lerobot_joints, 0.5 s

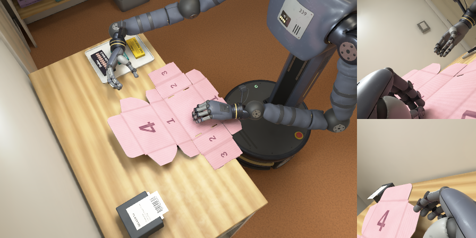R joints 51 22 -11 35 101 -74 -18, 688 -214 878, -16 93 -34, 97 21 12, 62, tips 15 8 124, 21 85 125, 4 85 125, -12 86 122, -27 88 109. L joints 0 19 -34 109 -21 -13 37, 513 17 796, 66 -38 -64, -56 32 -77, 0, tips 15 -44 123, 21 -56 125, 4 -56 125, -12 -57 122, -28 -58 109. Torso joints 634. Base. Camera 883 505 1891, -24 -41 -88, -85 52 -1
{"right_j1.pos": 51.3, "right_j2.pos": 22.3, "right_j3.pos": -10.6, "right_j4.pos": 34.5, "right_j5.pos": 101.0, "right_j6.pos": -74.2, "right_j7.pos": -18.4, "right_grip.pos": 65, "right_thumb_x.pos": 15.1, "right_thumb_y.pos": 8.0, "right_thumb_z.pos": 124.0, "right_index_x.pos": 20.7, "right_index_y.pos": 84.9, "right_index_z.pos": 125.4, "right_middle_x.pos": 4.0, "right_middle_y.pos": 85.4, "right_middle_z.pos": 125.0, "right_ring_x.pos": -12.4, "right_ring_y.pos": 86.0, "right_ring_z.pos": 121.8, "right_little_x.pos": -27.2, "right_little_y.pos": 88.3, "right_little_z.pos": 109.5, "left_j1.pos": 0.1, "left_j2.pos": 19.5, "left_j3.pos": -34.3, "left_j4.pos": 109.0, "left_j5.pos": -21.3, "left_j6.pos": -13.4, "left_j7.pos": 37.4, "left_grip.pos": 0, "left_thumb_x.pos": 15.4, "left_thumb_y.pos": -43.8, "left_thumb_z.pos": 122.5, "left_index_x.pos": 20.8, "left_index_y.pos": -56.1, "left_index_z.pos": 125.2, "left_middle_x.pos": 4.2, "left_middle_y.pos": -56.4, "left_middle_z.pos": 125.3, "left_ring_x.pos": -12.4, "left_ring_y.pos": -57.2, "left_ring_z.pos": 121.8, "left_little_x.pos": -28.0, "left_little_y.pos": -58.4, "left_little_z.pos": 109.3, "t1.pos": 634.4, "forward.pos": 0.0, "left.pos": 0.0, "turn_left.pos": 0.0}

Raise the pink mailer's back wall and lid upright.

{"right_j1.pos": 47.6, "right_j2.pos": 21.8, "right_j3.pos": -14.0, "right_j4.pos": 41.8, "right_j5.pos": 99.7, "right_j6.pos": -57.2, "right_j7.pos": 8.6, "right_grip.pos": 65, "right_thumb_x.pos": 15.2, "right_thumb_y.pos": 8.0, "right_thumb_z.pos": 124.0, "right_index_x.pos": 20.6, "right_index_y.pos": 85.1, "right_index_z.pos": 125.3, "right_middle_x.pos": 4.1, "right_middle_y.pos": 85.5, "right_middle_z.pos": 125.0, "right_ring_x.pos": -12.4, "right_ring_y.pos": 86.3, "right_ring_z.pos": 121.8, "right_little_x.pos": -27.4, "right_little_y.pos": 87.7, "right_little_z.pos": 109.5, "left_j1.pos": -0.1, "left_j2.pos": 18.7, "left_j3.pos": -34.0, "left_j4.pos": 107.6, "left_j5.pos": -21.8, "left_j6.pos": -12.3, "left_j7.pos": 37.2, "left_grip.pos": 11, "left_thumb_x.pos": 15.0, "left_thumb_y.pos": -30.2, "left_thumb_z.pos": 125.6, "left_index_x.pos": 20.7, "left_index_y.pos": -56.0, "left_index_z.pos": 125.0, "left_middle_x.pos": 4.2, "left_middle_y.pos": -55.7, "left_middle_z.pos": 125.3, "left_ring_x.pos": -12.4, "left_ring_y.pos": -57.9, "left_ring_z.pos": 121.8, "left_little_x.pos": -28.0, "left_little_y.pos": -58.4, "left_little_z.pos": 109.3, "t1.pos": 633.1, "forward.pos": 0.0, "left.pos": 0.0, "turn_left.pos": 0.0}
